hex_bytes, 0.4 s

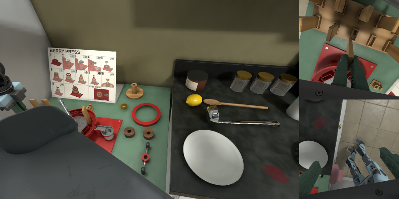R 392 153 14, 0 100 1, 29 1 -96, 110. L -518 442 390, -1 100 0, -6 0 100, 8. Base. Head 33 43. Camera 1414, 0 68 73, 100 0 0

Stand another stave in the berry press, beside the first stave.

8008008008008008000004BA62B55680E7E636BFFF800800800800800
